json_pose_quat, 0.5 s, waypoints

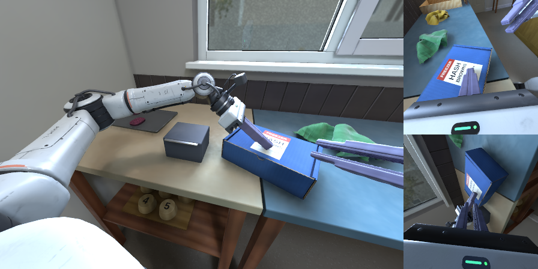R 445 -26 180, 60 68 -41, -61 6 -79, 14. L 536 79 96, 22 -76 -61, -96 -28 0, 0. Base. Head 34 33. Camera 143 50 349, 69 48 -54, 57 -82 0
{"right": {"position": [0.445, -0.026, 0.180], "rotation": [0.538, -0.682, 0.492, -0.055], "gripper": 0.014}, "left": {"position": [0.536, 0.079, 0.096], "rotation": [0.265, 0.716, -0.539, 0.356], "gripper": 0.000}, "base": [0.000, 0.000, 0.000], "head": [0.601, 0.570]}

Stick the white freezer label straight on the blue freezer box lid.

{"right": {"position": [0.448, -0.026, 0.178]}, "left": {"position": [0.536, 0.079, 0.090], "rotation": [0.263, 0.719, -0.540, 0.350]}}
